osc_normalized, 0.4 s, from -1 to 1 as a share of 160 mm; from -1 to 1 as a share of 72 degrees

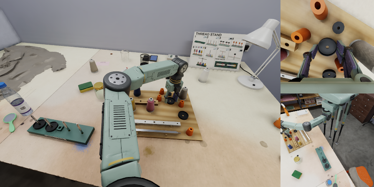R 769 -290 777, 0 0 -100, 21 -98 0, 56. Base. Camera 238 -12 1346, 73 -11 -67, -15 -99 0

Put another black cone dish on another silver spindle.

[-0.005, 0.007, 0.156, 0.000, 0.000, 0.000, 0.21, 0.000, 0.000, 0.000]
